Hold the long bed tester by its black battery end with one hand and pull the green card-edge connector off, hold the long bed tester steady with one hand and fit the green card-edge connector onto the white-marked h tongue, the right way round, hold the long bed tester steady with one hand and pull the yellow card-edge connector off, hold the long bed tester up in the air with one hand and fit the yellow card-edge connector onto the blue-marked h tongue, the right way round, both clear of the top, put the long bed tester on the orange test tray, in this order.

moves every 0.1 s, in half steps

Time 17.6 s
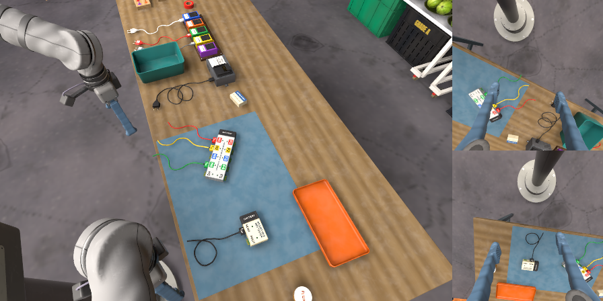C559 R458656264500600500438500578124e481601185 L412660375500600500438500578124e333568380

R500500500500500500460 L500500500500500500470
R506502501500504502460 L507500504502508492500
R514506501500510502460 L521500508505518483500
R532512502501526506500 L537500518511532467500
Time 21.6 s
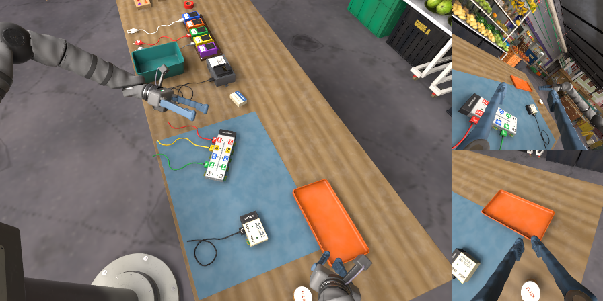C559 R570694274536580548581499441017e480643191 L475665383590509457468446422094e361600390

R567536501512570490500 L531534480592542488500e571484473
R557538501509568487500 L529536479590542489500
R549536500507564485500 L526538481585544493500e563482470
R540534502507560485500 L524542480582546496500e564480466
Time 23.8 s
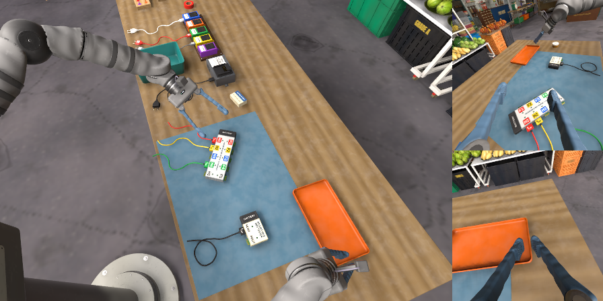C559 R583704274566571524533500406017e478649203 L487674378571549449431533436094e380593380

L520476514508490481500e487488502
L519476518510488482500e485486503
L518476522512486482500e485486503
L516478524514484482500e483484503
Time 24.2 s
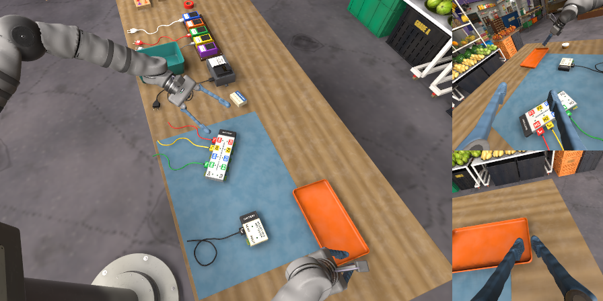C559 R583704274566571524533500406017e478649203 L490669381579544458440544433094e378590381

L511480525515484485500e481482502
L507484528517482487500e479482504
L504486531520482490500e479480504
L498492532522480492500e477480504
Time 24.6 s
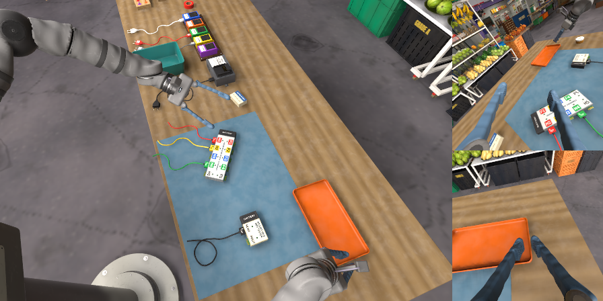C559 R583704274566571524533500406017e478649203 L491667386586541471451555433094e375588381

L491498533522480494500e477480502
L484506529522480500500
L476514528524482505500
L467520524524484511500e473478503
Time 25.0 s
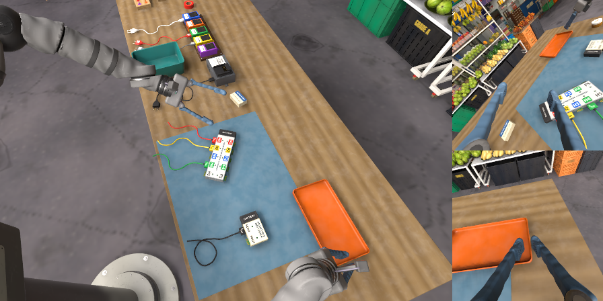C559 R583704274566571524533500406017e478649203 L488668391589544486458564436094e371584382

L456528518523486517500
L445536507522490521500e474476499
L435542497519494526500e469478502
L423546489518498530500e463480503
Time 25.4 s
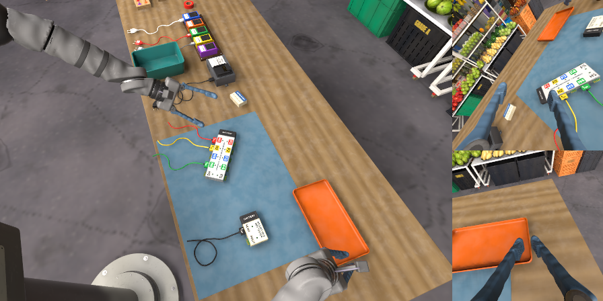C559 R583704274566571524533500406017e478649203 L479674393583556498454566441094e366581382

L409542486516502534500e450478504
L388526498514504533500e420480513
L374496530509502524500e377490522
L374468560505498513500e343510530
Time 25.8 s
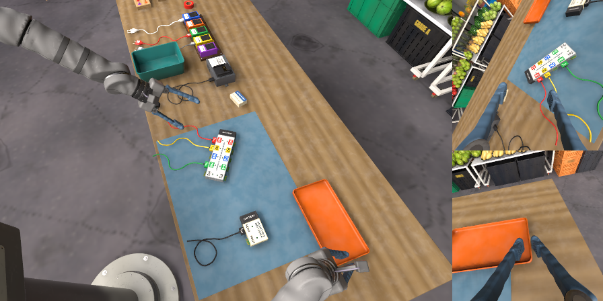C559 R583704274566571524533500406017e478649203 L460677394573569502443562447094e354577383

L383456574504494503500e329536531
L398460569501492496500e331560527
L411472556498494491500e343580522
L426484534494496489500e358600514
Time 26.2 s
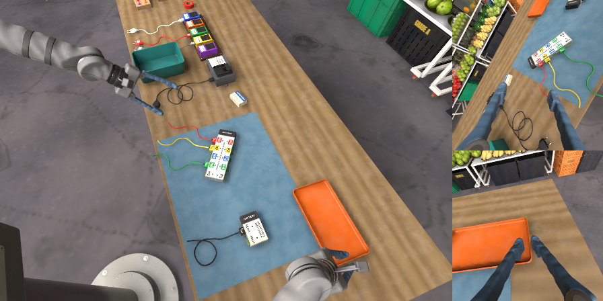C559 R583704274566571524533500406017e478649203 L443670405574567505446563444094e325584388

L443494519489496485500e378616510
L463498511477488481500e399632506
L484500517458476477500e422644503
L503502527436462475500e447650500
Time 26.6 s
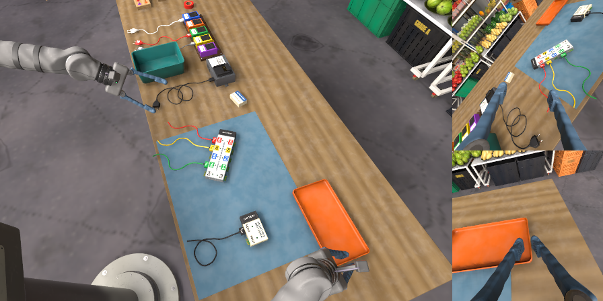C559 R583704274566571524533500406017e478649203 L436670408581559502459559430094e306606389

L518504534420456474500e476648497
L528508532416456479500e498634498
L536510522422466484500e521616498
L545512509430476492500e538598502
